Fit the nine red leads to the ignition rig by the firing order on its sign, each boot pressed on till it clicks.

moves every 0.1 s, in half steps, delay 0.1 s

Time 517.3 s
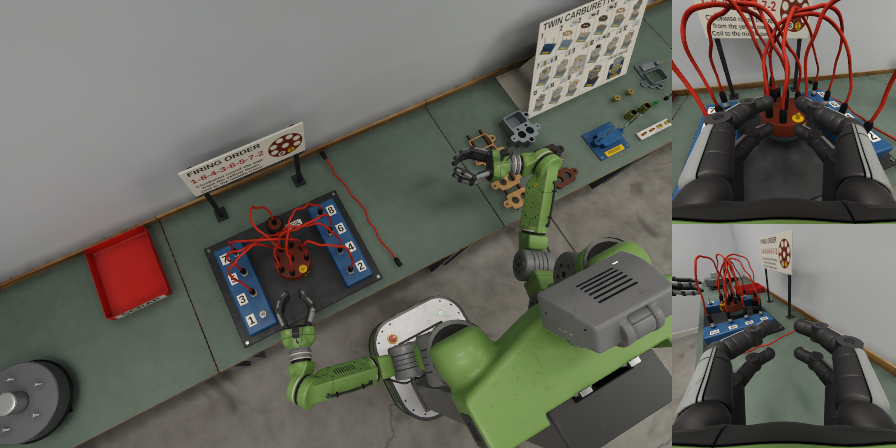C570 R606778398401517503503500600022t519481647i518519646m482520647r482481647e662795324 L483791296483517597598500517023t518519647i518481646m482480647r482519647e565801254

R518496505
R506498501
R503498501
R502498499
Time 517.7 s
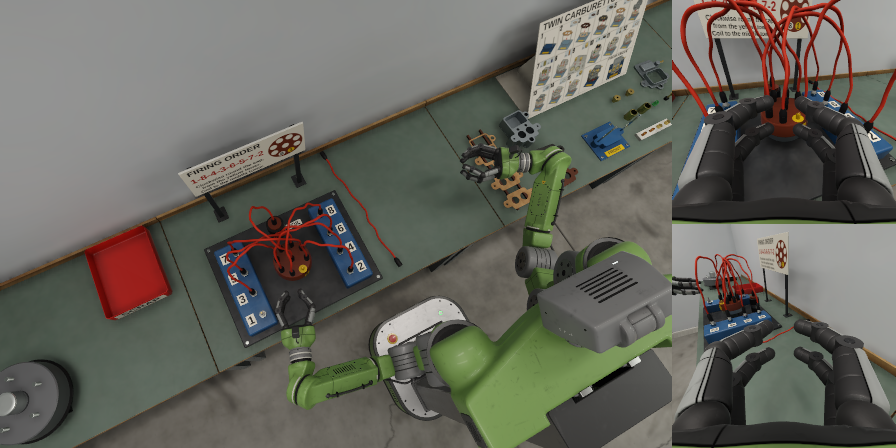C570 R611777399401517503504500600022t519481647i518519646m482520647r482481647e664795326 L483791296483517597598500518023t518519647i518481646m482480647r482519647e565801255

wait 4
R501500497 L503500498
hold
L502498499
hold
hold
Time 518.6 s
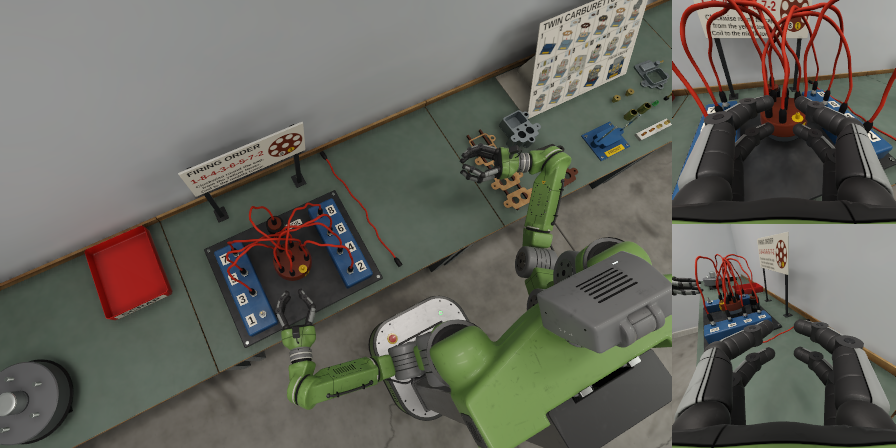C570 R610778399401517503504500600022t519481647i518519646m482520647r482481647e664795326 L483791296483517597598500518023t518519647i518481646m482480647r482519647e565801255

hold
B497504498
B491511495
B484519491
R498494489502500499500 B478526487
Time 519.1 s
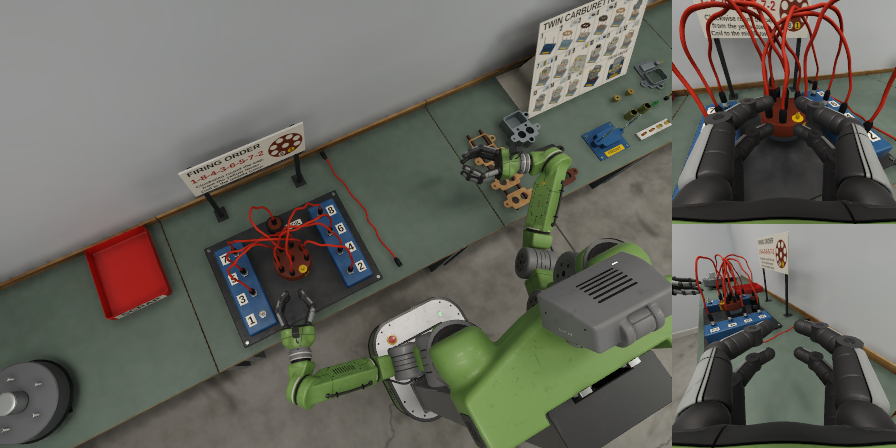C570 R611778398401517504504501600022t519481647i518519646m482520647r482481647e663795323 L483791295483518597599500517023t518519647i518481646m482480647r482519647e564801253

B473533484
B468539482
B464544479
B462548477
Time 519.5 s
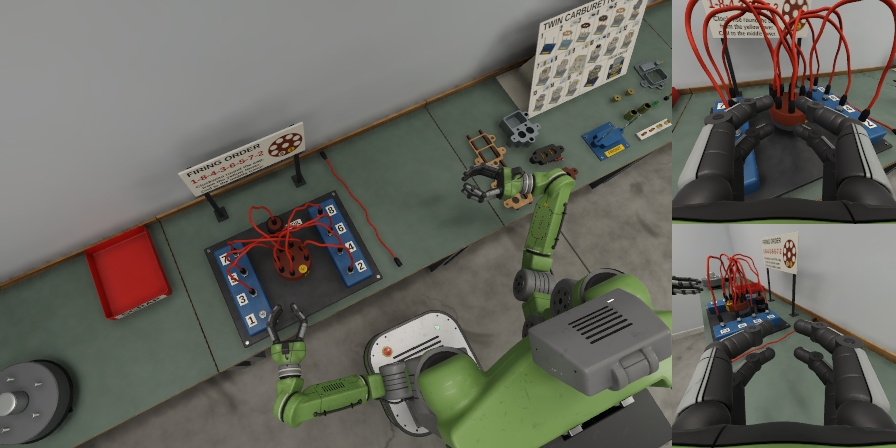C570 R610777381402517509509500600022t519481647i518519646m482520647r482481647e659795304 L477791284488517598599500512023t518519647i518481646m482480647r482519647e557801239

B460550476
R498498497 B459551475
B458552475
B459551476
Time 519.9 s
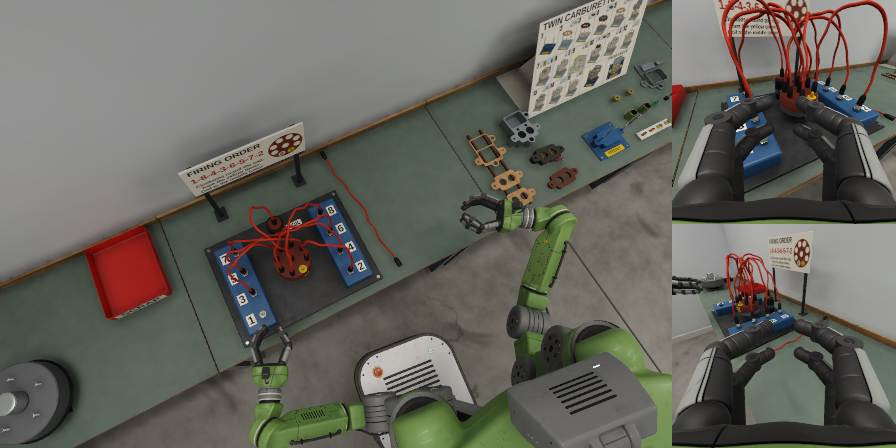C570 R607777356403517516516500599022t519481647i518519646m482520647r482481647e650795276 L468791270495517598600500505023t518519647i518481646m482480647r482519647e544801218

B461548477
B463545478
B467541480
B471535483
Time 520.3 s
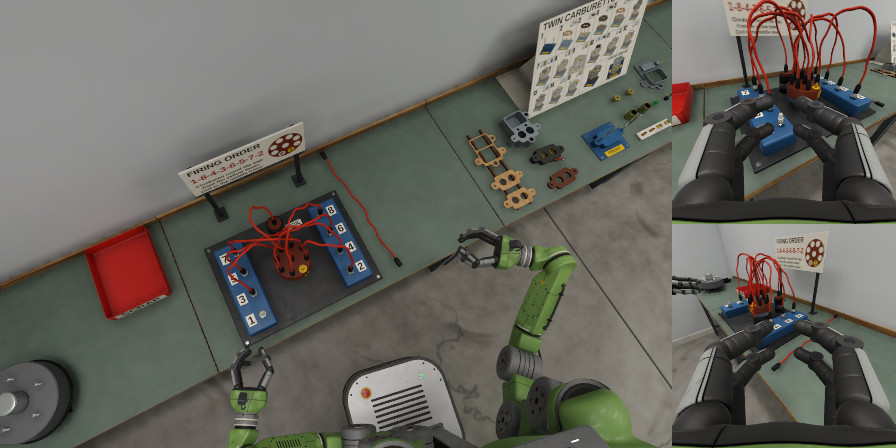C570 R602777331404517523523500597022t519481647i518519646m482520647r482481647e640795249 L457791255502517598600500498023t518519647i518481646m482480647r482519647e530801199

B476529486
B482522489
B488514493
B494506497
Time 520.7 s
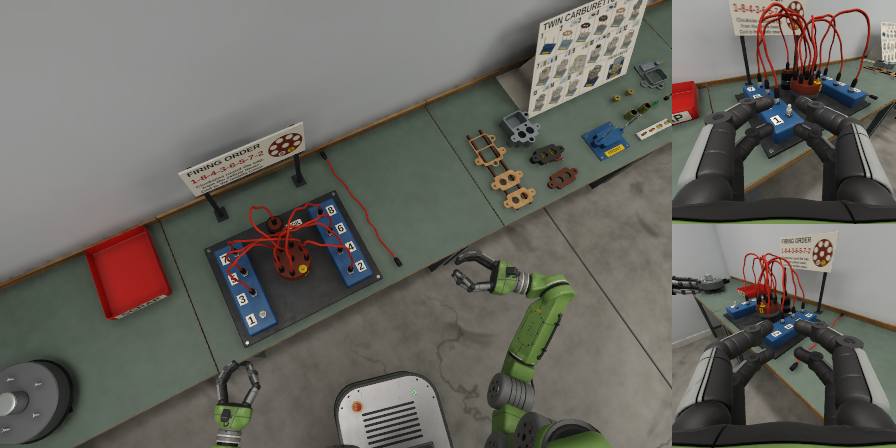C570 R599777316405517527528500596022t519481647i518519646m482520647r482481647e633795233 L450791247507517598600500493023t518519647i518481646m482480647r482519647e520801187

hold
hold
hold
hold
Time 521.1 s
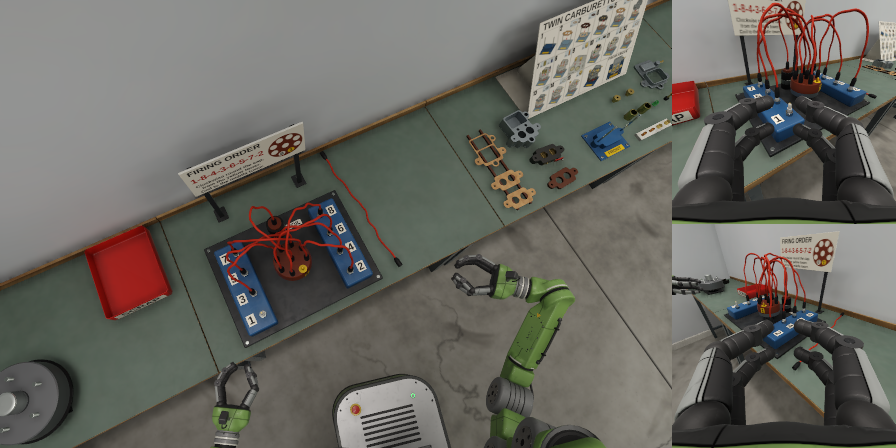C570 R599778315405517528528500596022t519481647i518519646m482520647r482481647e632795231 L450791246507517598600500493023t518519647i518481646m482480647r482519647e519801186

hold
hold
hold
hold
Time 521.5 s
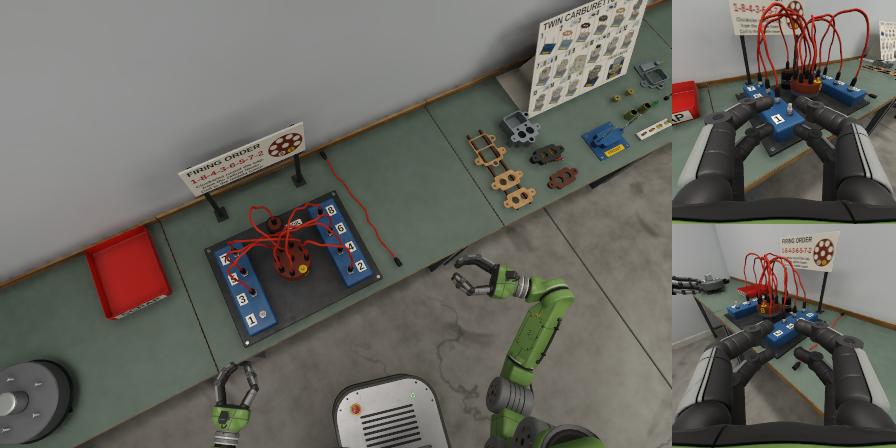C570 R598777315405517528528500596022t519481647i518519646m482520647r482481647e632795231 L449791246507517598600500493023t518519647i518481646m482480647r482519647e519801186

R488510508492506488500t500496500i500504500m500504500r500496500
R474520515484512477500t500491500i500509500m500508500r500491500
R468522517479514473500m500508500r500492500
R469520519479514473500
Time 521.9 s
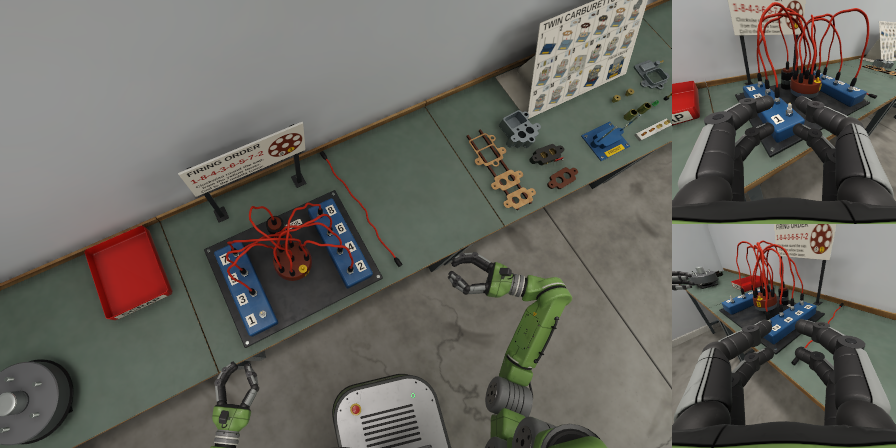C570 R596780317409527530532503595028t519478647i518522646m482522647r482478647e631794231 L450791246507517598600500493023t518519647i518481646m482480647r482519647e519801186

R469522519481514472500
R471522517482514474500
R472522519482514474500
R469522519481514472500
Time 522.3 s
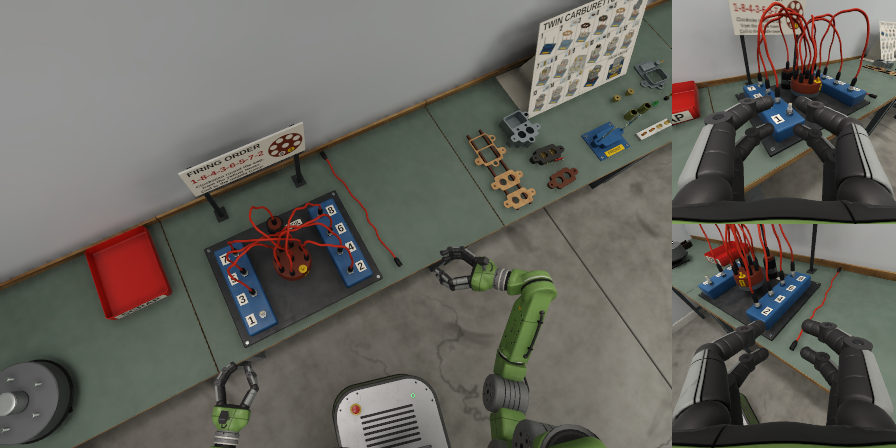C570 R589786321420550533543510590039t519472647i518528646m482528647r482472647e628791234 L450791246507517598600500493023t518519647i518481646m482480647r482519647e519801186

R469522519481514472500
R469524519481514472500
R469520519482514474500
R470522520480514475500
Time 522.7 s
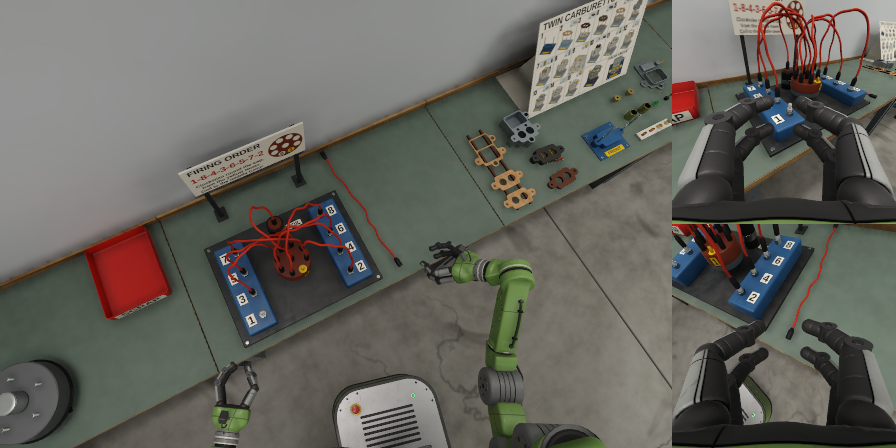C570 R582792326436570531555513583039t519472647i518528646m482528647r482472647e623787240 L450791246507517598600500493023t518519647i518481646m482480647r482519647e519801186

R470524520480514475500
R469524519482514474500
R469522519481514472500
R469522521481514472500
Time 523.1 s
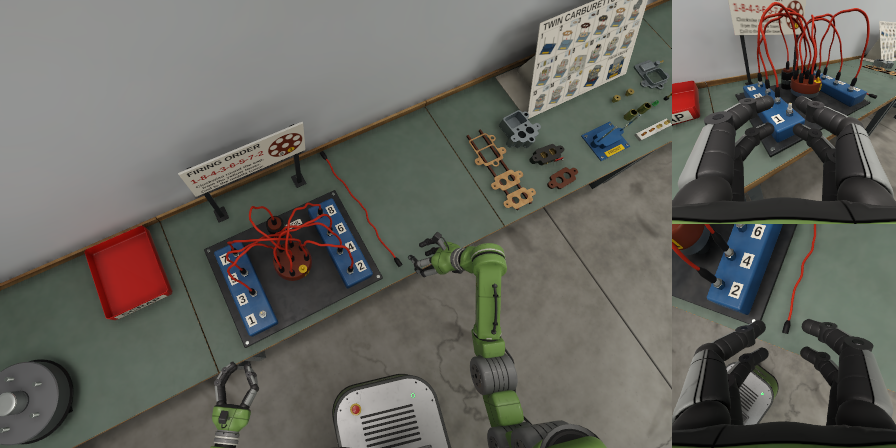C570 R576798331455585525566513574039t519472647i518528646m482528647r482472647e617781248 L450791246507517598600500493023t518519647i518481646m482480647r482519647e519801186

R469522521482514474500
R469524521482514474500
R469524521482514474500
R469526519482512474500
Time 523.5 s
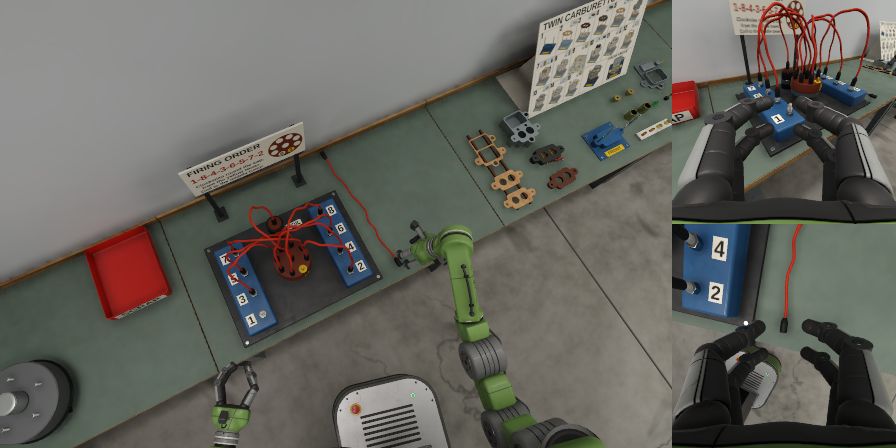C570 R569804336476596515575509565039t519472647i518528646m482528647r482472647e607772258 L449791246507517598600500493023t518519647i518481646m482480647r482519647e519801186

R474532518484512477500
R477540516486510480500
R482544510490508485500
R490542507496506491500
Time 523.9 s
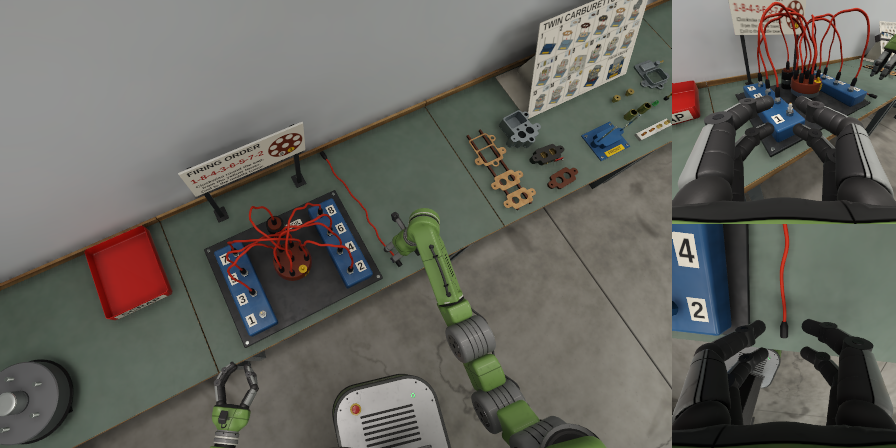C570 R563812340495600502582502558039t519472647i518528646m482528647r482472647e597764269 L449791246507517598600500493023t518519647i518481646m482480647r482519647e519801186

R497536502499502496500
R502526499
R502514499
hold
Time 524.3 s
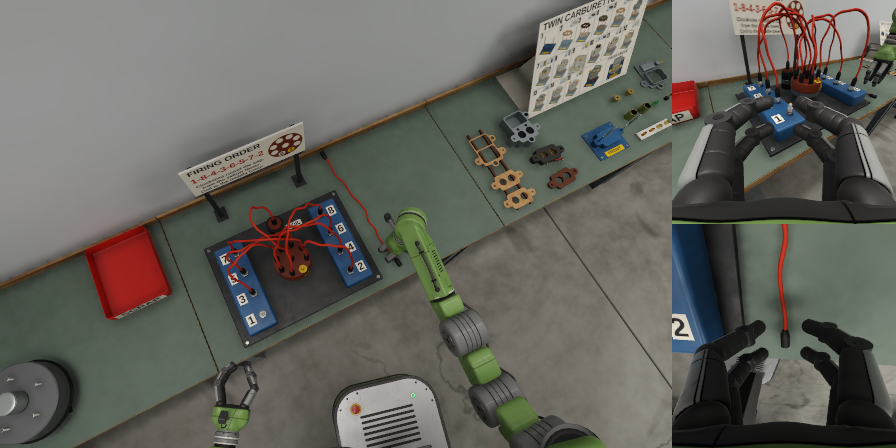C570 R562820341500600500583500556039t519472647i518528646m482528647r482472647e594764271 L449791246507517598600500493023t518519647i518481646m482480647r482519647e519801186

hold
hold
R503526501t500505500i500495500m500495500r500505500
R503552501
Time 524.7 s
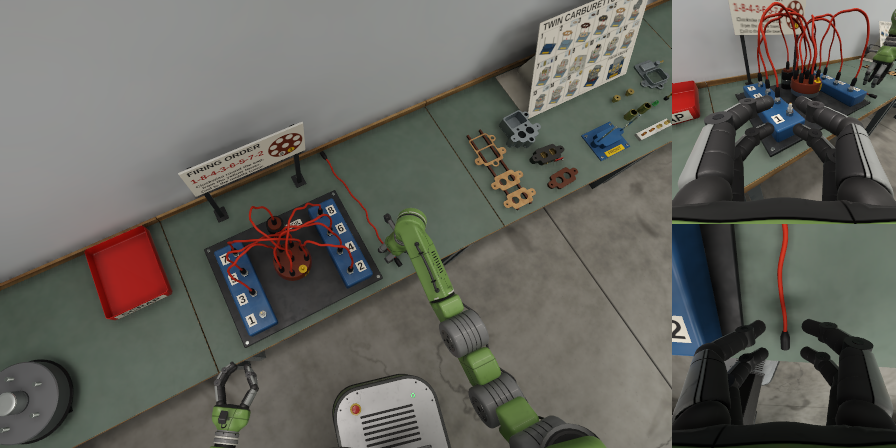C570 R562821341500600500583500556039t519472647i518528646m482528647r482472647e595765271 L449791246507517598600500493023t518519647i518481646m482480647r482519647e519801186

R503554501t500505500m500495500r500505500
R503542501t500505500i500495500m500495500r500505500
R503530501t500505500i500495500m500495500r500505500
R502520499t500505500m500495500r500505500
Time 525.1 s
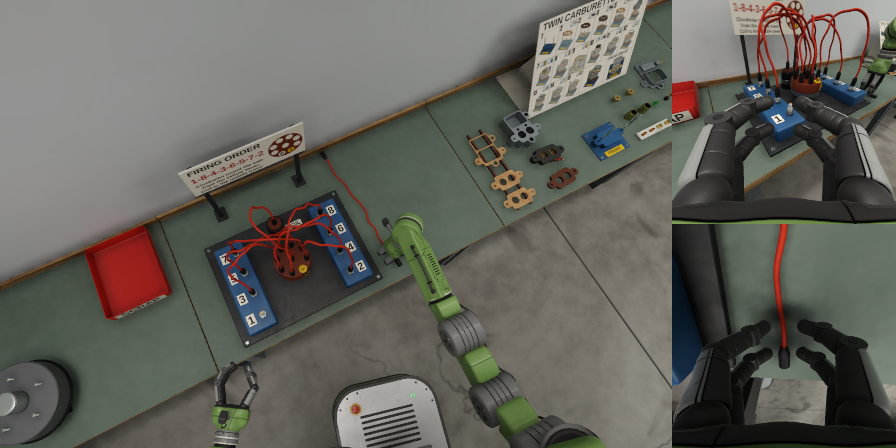C570 R562833341500600500583500556027t519479647i518522646m482522647r482478647e595769271 L449791246507517598600500493023t518519647i518481646m482480647r482519647e519801186

R502510499t500505500i500495500m500495500r500505500
Rt500505500i500495500m500495500r500505500
Rt500505500m500495500r500505500
Rt500505500i500495500m500495500r500505500
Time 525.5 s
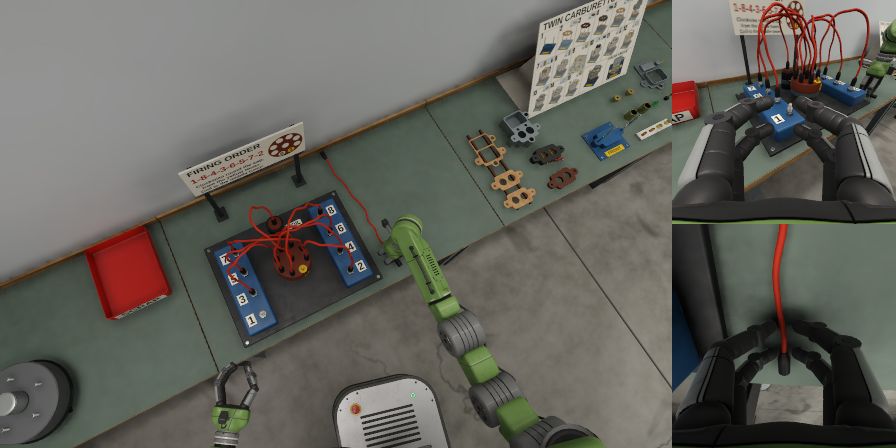C570 R562834341500600500583500556015t519485647i518516646m482516647r482484647e595770271 L449791246507517598600500493023t518519647i518481646m482480647r482519647e519801186

Rt500505500i500495500m500495500r500505500
Rt500505500m500495500r500505500
Rt500505500i500495500m500498500r500502500
Rt500505500i500495500m500500499r500500499
